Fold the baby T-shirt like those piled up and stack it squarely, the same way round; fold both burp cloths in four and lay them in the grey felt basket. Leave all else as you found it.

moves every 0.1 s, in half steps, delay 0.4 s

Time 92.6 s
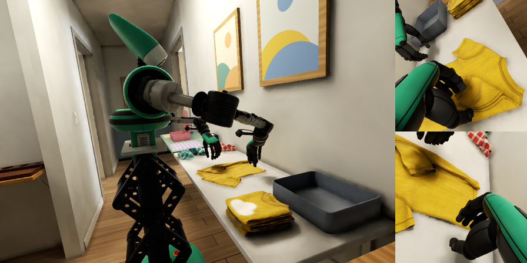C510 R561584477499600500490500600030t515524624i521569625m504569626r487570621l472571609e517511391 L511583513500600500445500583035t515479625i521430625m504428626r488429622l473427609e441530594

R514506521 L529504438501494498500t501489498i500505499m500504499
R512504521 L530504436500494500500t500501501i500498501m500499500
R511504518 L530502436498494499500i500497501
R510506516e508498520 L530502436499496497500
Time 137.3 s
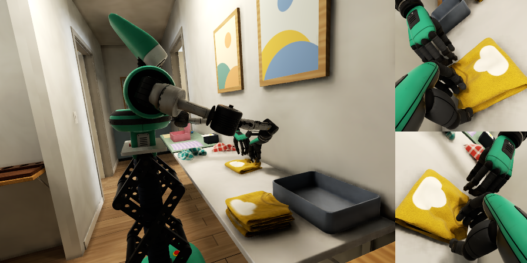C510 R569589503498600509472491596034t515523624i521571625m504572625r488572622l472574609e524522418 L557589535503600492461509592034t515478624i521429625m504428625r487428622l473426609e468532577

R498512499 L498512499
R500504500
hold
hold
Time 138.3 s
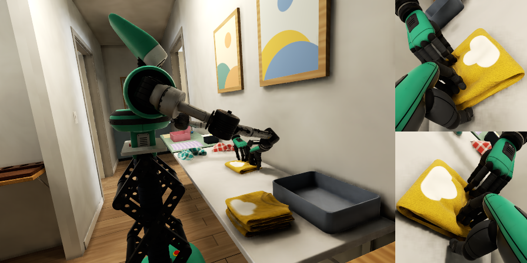C510 R569598503497600509470490595033t515523624i521571625m504571625r488572622l472574609e522527424 L557598535504600491463510592034t515478624i521429625m504428625r487428622l473426609e468535573

R498504499 Lm500500501
R500504500i500500501m500500501 L500504500
R500506500 Li500500501
Rm499500501r499500499
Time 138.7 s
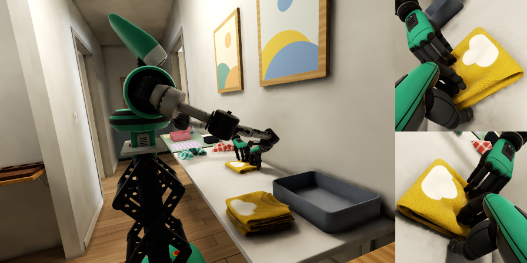C510 R569599503497600509470490595033t515523624i521571625m505571625r488572622l472574609e522527425 L557599535504600491463510592035t515478624i521429625m504428625r487428622l473426609e469535572

L500506500
hold
Rr500501501
Li501499500
hold
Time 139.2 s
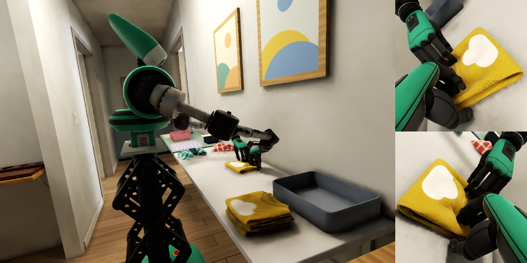C510 R569599503497599510470490595033t515523624i521571626m504571625r487571621l472574609e522527425 L557599535504599491463510592034t515478624i521429626m504429625r487428622l473426609e469535572

Ri500501499m500501500
Rt500502500i500496499m500497500r501497500l500498500 Lt500498500i500504500m500503500r500504500l500502500
R499506502t500504500i500495500m500495500r501494500l500495500 L501506496t500496500i500506500m500505500r500506500l500504500
R499506504t500504500i500496500 L502506494t500496500i500506500m500505500r500506500l500504500
R501504504t500504500i500496500m500495500r500494500l500495500 L501506496t500496500i500506500m500505500r500506500l500505500
R501504503t500504500i500495500m500495500r500494500l500495500 L501506496t500497500i500506500m500505500r500506500l500505500
R499506502r500494500l500494500 L501506496t500497500i500507499m500505500r500506500l500505500
R499506504t500504500i500496500m500496500r500494500l500494500 L501508496t500496500i500507499m500505500r500506500l500506500
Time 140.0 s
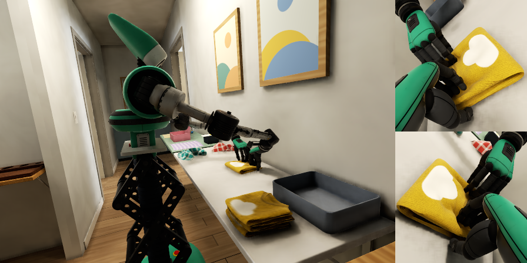C510 R569600504497599510470490595029t515524624i521568625m504569625r488569622l472572609e522527425 L557599534504599490463510592030t515476624i521431626m504431625r487432622l473428609e469536572

R499506504t500504500i500495500m500496500r500494500l500494500 L501508496t500496500i500507499m500505500r500506500l500506500
R499508504t500504500i500495500m500496501r500494500l500494500 L501506498t500496500m500505500r500506499l500506500
R499508504t500504500i500495500m500496501r500494499l501494500 L501508498t500496500i500505500m500505500r500506499l500506500
R499506504t500505500i500495500m500496501r500493499l501494500 L501508496t500495500i500505500m500505500r500506500l500506500
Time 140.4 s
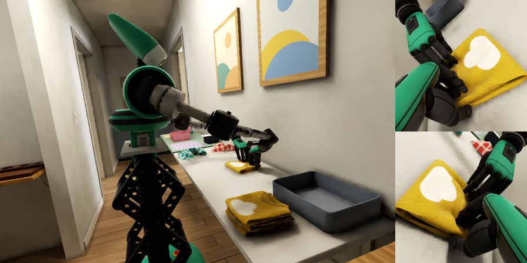C510 R568599505497599510470490595019t515529624i521563625m504563625r488562622l472565609e522527426 L557599533504599490463510592020t515472624i521438626m504437625r487439622l472434610e469536571

R499508504t500505500i500495500m500496500r500494499l500494500 L503508497t500495500i500505500m500505500r500505500l500506500
R499508504t500506500i500494500m500495500r500495500l500494500 L501508496t500494500i500506500m500505500r500505500l500506500
R499508504t500507499i500494499m500495500r500495500 L501508496t500493500i500506499m500506500l500506500
Ri500493498 Lt500492499i500506498m500506499
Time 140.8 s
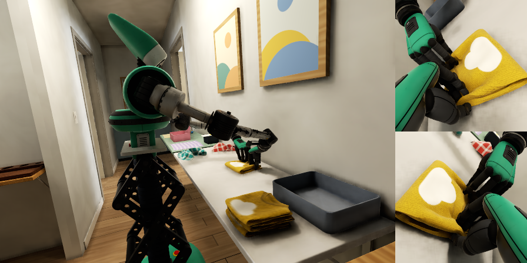C510 R568599506497599510470490595010t515532624i521558625m504558625r488556622l472557610e522527427 L558599532504599491463510592011t515469624i521443625m504443625r487446622l472442610e470536571

R500508500t501504499m500495500 L501508498t500494498i499502499m500502499
Rt501511497m500499499 Lt502479493i498510496m501505497
R501508498t503527490i499488495m501495497 L500508500t504465485i498517493m501509495
Rt505540481i498481491m501492495 Lt506457477i498523489m501512494
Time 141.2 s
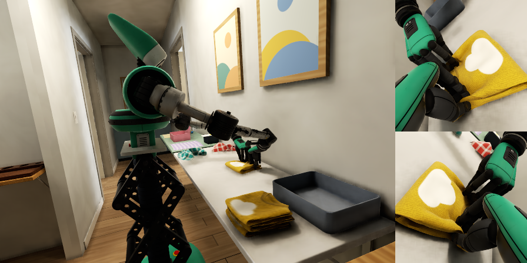C510 R567599507497599510470490595003t514534626i521552626m504553625r487550622l472550610e522527427 L558599531504599491463510592003t515466626i522449626m504448626r487452622l472449610e470535570

R501506498t506543477i497479489m501490494
hold
Rt506541478i498478489
Rm500489495
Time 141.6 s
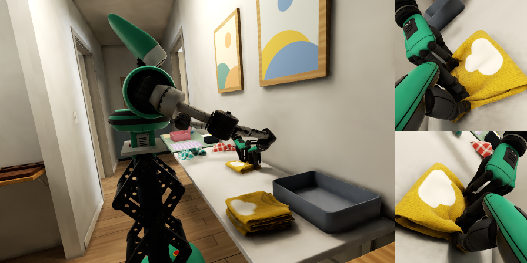C510 R567599507497600509470490595001t514535625i522551626m504551625r487548622l472550610e522527427 L558599531504600491463510592000t514465625i520450626m504449625r487453622l472452610e470535570

L500506500
R500500500 L498498499
R500492500 L498490499
R500484500 L498486499
R498480499 L498480499t506459478
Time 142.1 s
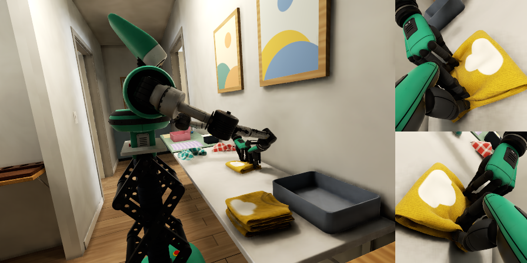C510 R567599507497600509470490595000t514537625i521552626m504552625r487548622l472550610e522527427 L558599531504600491462510592000t514464625i521450625m504450625r487453622l472452610e471535570

R496478499 L496476499
R496476499 L496476499
R498476499 L498478499
R498478499 L497480501
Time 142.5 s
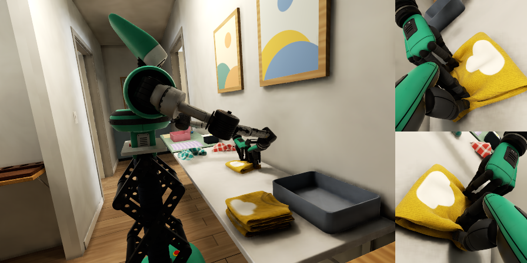C510 R567597507497600509470490595000t514537625i521552626m503552625r487548622l472550610e522527426 L558597531504600491463510592000t514463625i521450626m504450625r487453622l472452610e470535571

R498480499 L498478499
R496480499 L496478499
R496482499 L496482499
R498488499 L498488499
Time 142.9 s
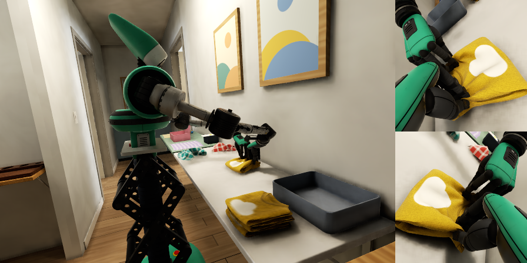C510 R567593507497600509470490595000t514537625i521552626m503552625r487548622l472550610e523525423 L557593531504600491462510592000t514463625i521450626m504450625r487453622l472452610e469534573

R500494500
L500498500
hold
hold
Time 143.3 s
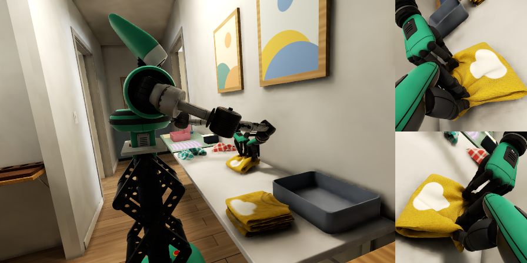C510 R566588507497600509470490595000t514537625i521552626m503552625r487548622l472550610e523524421 L557588531504600491463510592000t514463625i521450626m504450625r487453622l472452610e468533575

R494492498 L496492499
R491486497 L492486497
R487478496 L489478496
R485472493 L485472495
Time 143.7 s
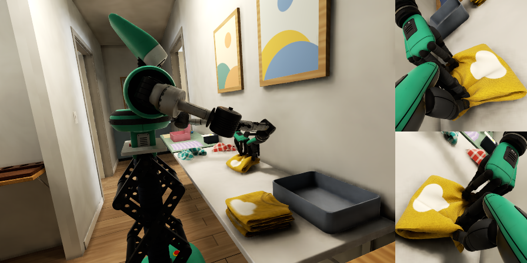C510 R566588507497600509470490595000t514537625i521552626m503552625r487548622l472550610e523524421 L557588530504600491463510592000t514463625i521450626m504450625r487453622l472452610e468533575

R483470494 L482470496
R481470494 L481470494
R481470494e502484475 L481470494
R481470494e502482475 L483472494
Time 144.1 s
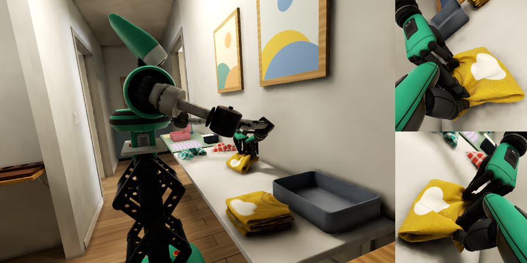C510 R564584506497600509470490595000t514537625i521552626m503552625r487548622l472550610e523523418 L555584530504600491463510592000t514463625i521450626m504450625r487453622l472452610e467533577

R481472494 L483472494
R479472493 L481472494
R479472493 L481472494
R479472493 L481472494e491488516
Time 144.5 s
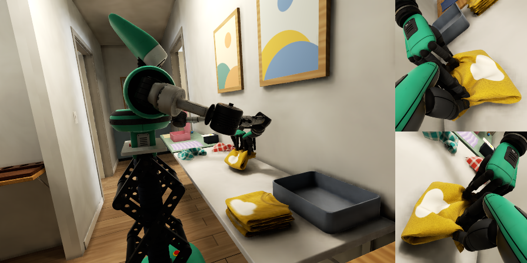C510 R560578505497600509470491595000t514537625i521552626m503552625r487548622l472550610e523520413 L551577529504600491463509592000t514463625i521450626m504450625r487453622l472452610e464532581

R479472493 L481472494
R479474493 L481474494
R479474493 L479474493499502502500
R479474493500502500500 L478474495
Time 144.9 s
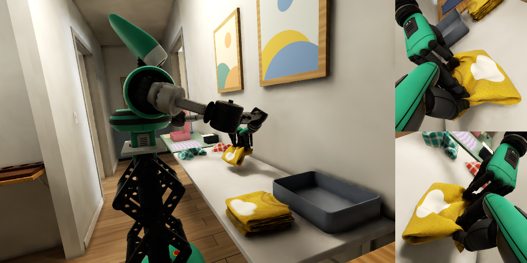C510 R556571503497600509470490595000t514537625i521552626m503552625r487548622l472550610e523518408 L547572527504600491462509592000t514463625i521450626m504450625r487453622l472452610e462531584

R477474494 L479474493498502499500
R477474492501502503500 L477474492498502499500
R477474492501502503500 L477474492500504500500
R475474492500504500500 L477474492
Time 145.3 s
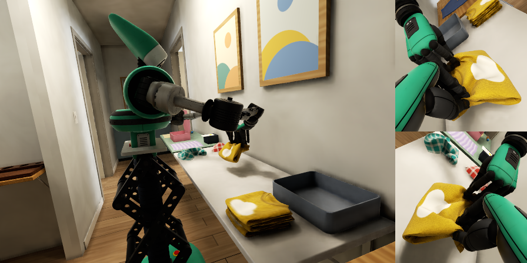C510 R551566502497600509470491595000t514537625i521552626m503552625r487548622l472550610e522516403 L543566526504600491463509592000t514463625i521450626m504450625r487453622l472452610e460529587

R475474494 L479476493499504502500
R475476492500504500500 L477476492499504502500
R475478492 L477476492500504500500
R475478492499504502500 L477476492500504500500
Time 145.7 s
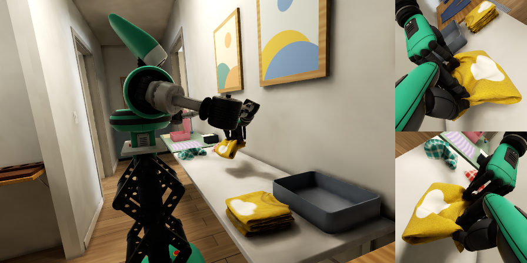C510 R546560500497599510472490595000t514537625i521552626m503552625r487548622l472550610e521514399 L538560525504600491465510593000t514463625i521450626m504450625r487453622l472452610e457527589

R479480493 L481480494500504500500
R487486496500502500500 L487486496
R492492497 L492494497499502502500
L498498499
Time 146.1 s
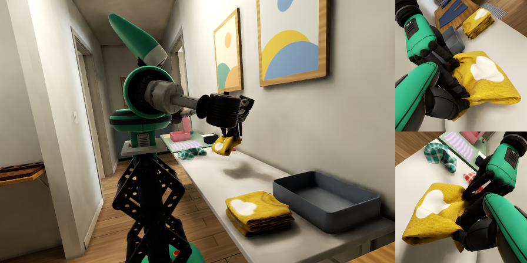C510 R541555499498599510474490596000t514537625i521552626m503552625r487548622l472550610e519512395 L533555523503600491467510594000t514463625i521449626m504450625r487453622l472452610e456526591

hold
hold
R500500500
hold
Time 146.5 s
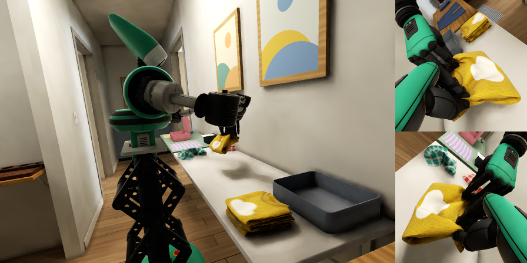C510 R538552498498599510476490596000t514537625i521552626m503552625r487548622l472550610e518510392 L531553522503600490469510595000t514463625i521449626m504450625r487453622l472452610e455525592

hold
hold
hold
hold
B500498500
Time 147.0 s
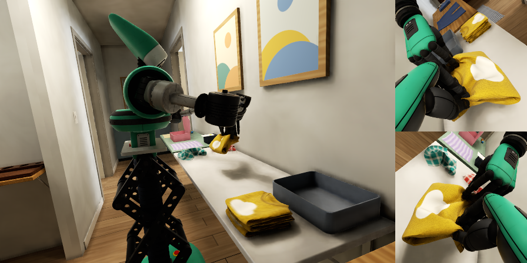C510 R538553498497599510476490596000t514537625i521552626m503552625r487548622l472550610e518510392 L531553522503600490469510595000t514463625i521449626m504450625r487453622l472452610e455525592

B498493500
B497488500
B496482500
B495477500
B493472500
B492467499
B491463499
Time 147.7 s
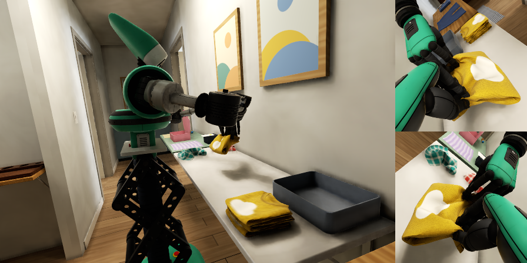C510 R538553496497600509475490596000t514537625i521552626m503552625r487548622l472550610e519510389 L531553520503599490469510595000t514462625i521449626m504450625r487453622l472452610e455525589

B490459500
B489456500
B489453500
B488450500
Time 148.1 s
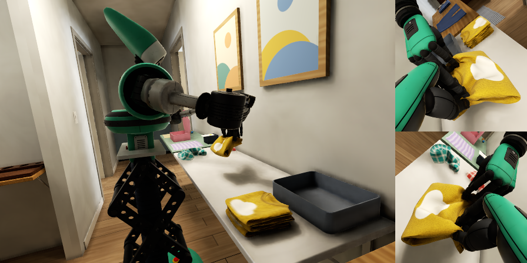C510 R540553483497600509476490596000t514537625i521552626m503552625r487548622l472550610e520510377 L532553507503599490469510595000t514462625i521449626m504450625r487453622l472452610e456525576

B487448499
B487447499
B488447500
B487447500
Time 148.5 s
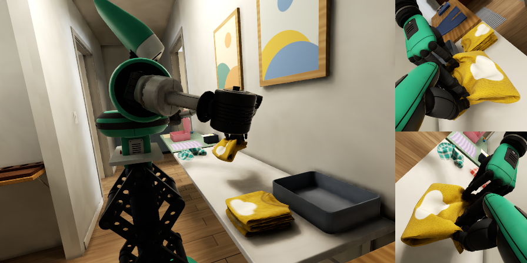C510 R541553463497600510476490596000t514537625i521552626m503552625r487548622l472550610e521510358 L534553487503599490469510595000t514462625i521449626m504450625r487453622l472452610e458525557

B487447499
B488448499
B488450500
B488453500
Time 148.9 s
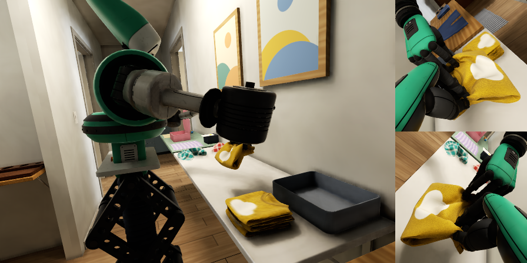C510 R543552439497599510476490597000t514537625i521552626m503552625r487548622l472550610e523510334 L535552463503600490469510595000t514462625i521449626m504450625r487453622l472452610e460525533

B489455500
B491459500
B491463500
B492467499
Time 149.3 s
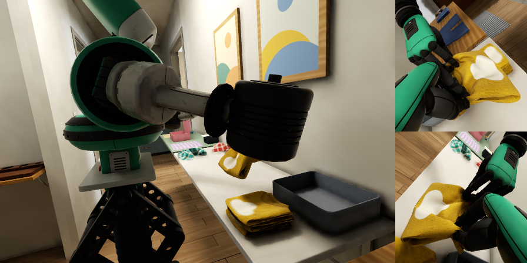C510 R545553416497599510476490597000t514537625i521552626m503552625r487548622l472550610e524510310 L537553440502600490470510595000t514462625i521449626m504450625r487453622l472452610e462525510

B493471499
B495477500
B496482500
B497487500
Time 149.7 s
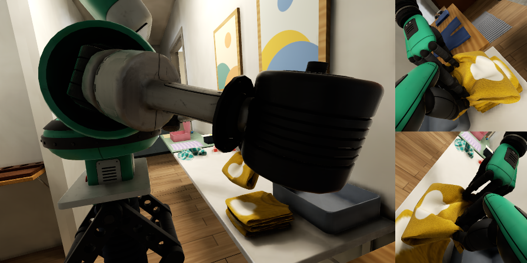C510 R546553397497599510476490597000t514537625i521552626m503552625r487548622l472550610e526510292 L539553421502600491470510595000t514462625i521449626m504450625r487453622l472452610e463525492

B498493500
hold
hold
hold
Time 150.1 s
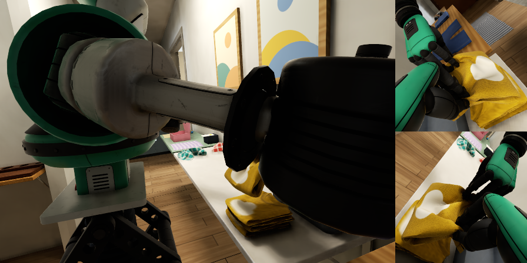C510 R547553386497599510476490597000t514537625i521552626m503552625r487548622l472550610e527510281 L540552410502600491470510595000t514462625i521449626m504450625r487453622l472452610e464525481

hold
hold
hold
hold
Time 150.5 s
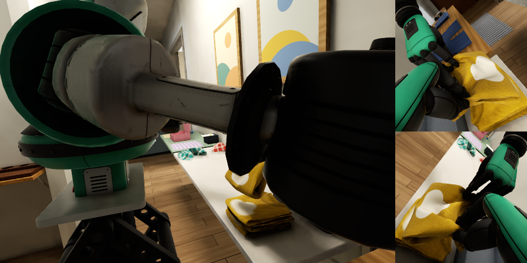C510 R547553384497599510476490597000t514537625i521552626m503552625r487548622l472550610e527510279 L540553409503600490470510595000t514462625i521449626m504450625r487453622l472452610e464525479

R497504501 L497506501
R494512500 L494512500
R492520498 L492518498
R492524498 L490522497
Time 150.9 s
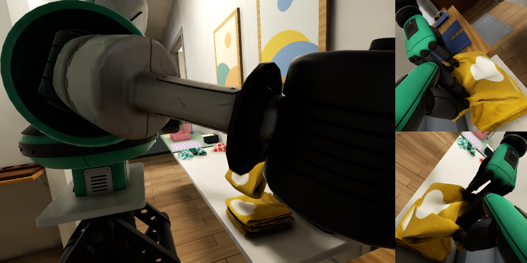C510 R547553384497599510476490597000t514537625i521552626m503552625r487548622l472550610e527510279 L540553409502600490470510595000t514462625i521449626m504450625r487453622l472452610e464525479

R492526498 L492526498
R492526498 L492528498
R494528498 L494526498
R496528499 L498526499
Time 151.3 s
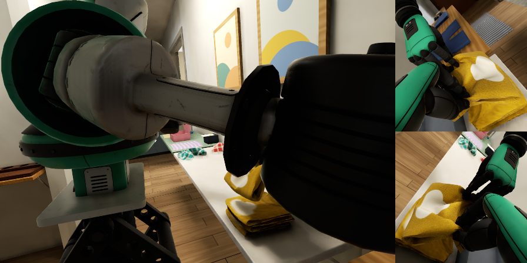C510 R546555384498600510476490597000t514537625i521552626m503552625r487548622l472550610e526511279 L539555409502600490470510595000t514462625i521449626m504450625r487453622l472452610e463526479

R498526499 L498528499
R500528500 L498528499
R500528500 L500526500
R500526500 L502526501
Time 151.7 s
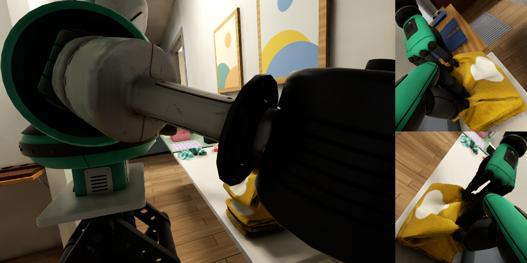C510 R545561384497599510476490597000t514537625i521552626m503552625r487548622l472550610e525513278 L537561408503600490470510595000t514462625i521449626m504450625r487453622l472452610e461528479

R504526501 L504526501
R508524502 L507526504
R513522504 L513524506
R515524505 L515522505
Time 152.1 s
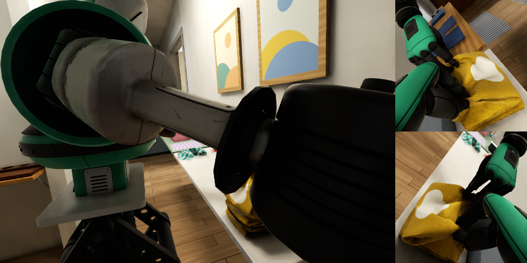C510 R545567384497599510476490597000t514537625i521552626m503552625r487548622l472550610e524516279 L537567408502600490470510595000t514462625i521449626m504450625r487453622l472452610e460530478

R515524505 L516524503
R513524504 L513524504
R513524504 L513524504
R511522504 L511522504
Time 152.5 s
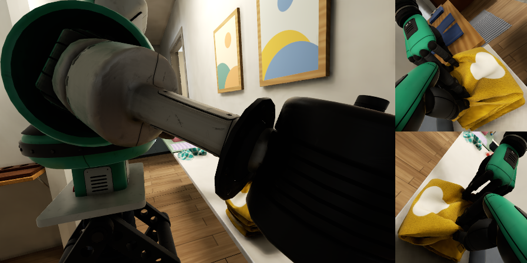C510 R546573384497599510476490597000t514537625i521552626m503552625r487548622l472550610e524518280 L539573409502600490470510595000t514462625i521449626m504450625r487453622l472452610e460532477

R510518503 L510518503
R508514502 L508512502
Re503496503 L504506501
hold
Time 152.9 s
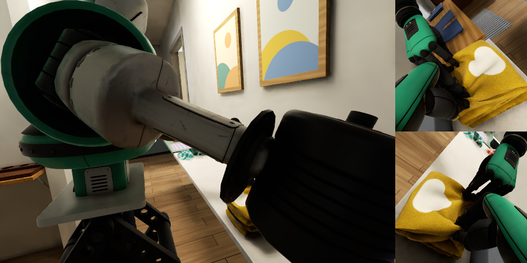C510 R550578385497599510476490597000t514537625i521552626m503552625r487548622l472550610e525520283 L542578410502599490470510595000t514462625i521449626m504450625r487453622l472452610e462534474

hold
hold
R500500500
R500502500 L500500500
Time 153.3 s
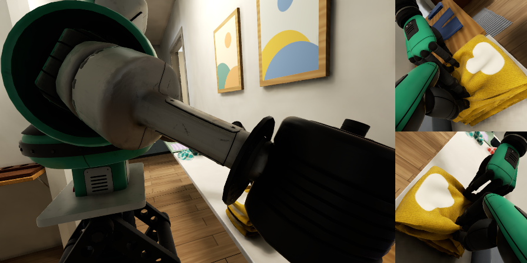C510 R551581386497599510476490597000t514537625i521552626m503552625r487548622l472550610e525521285 L544581410502599490470510595000t514462625i521449626m504450625r487453622l472452610e463534473

R500504500 L500504500
R500506500 L500506500
R500508500 L500508500
R499512502 L499512502
R497512501 L499512502
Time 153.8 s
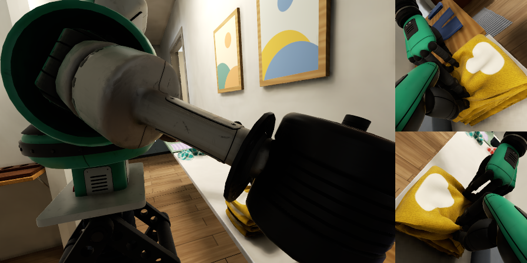C510 R551581386497599510476490597000t514537625i521552626m503552625r487548622l472550610e525521285 L544581410502599490470510595000t514462625i521449626m504450625r487453622l472452610e463534473

R498512499 L500510500
R500512500 L500510500
R500512500 L500510500
L499510502
